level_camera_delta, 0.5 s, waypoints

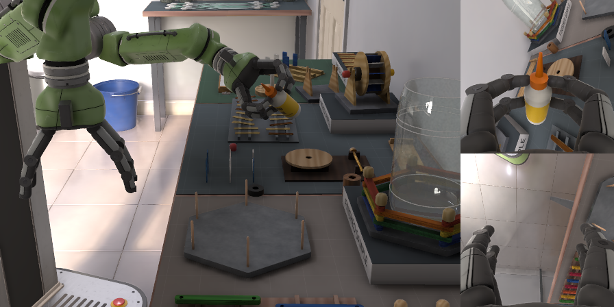R -223 374 792, 0 100 0, 99 0 11, 126, tips 18 -74 147, 18 74 147, -18 74 147, -18 -74 147. L 102 380 1196, 69 33 -65, -61 74 -27, 18, tips 18 18 130, 18 -16 130, -18 -24 130, -18 25 130. Base. Camera 503, 0 39 92, 100 1 0

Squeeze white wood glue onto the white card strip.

R500500500500500500500 L480500620562503460486t500496498i500509496m500511496r500488495 B499500500
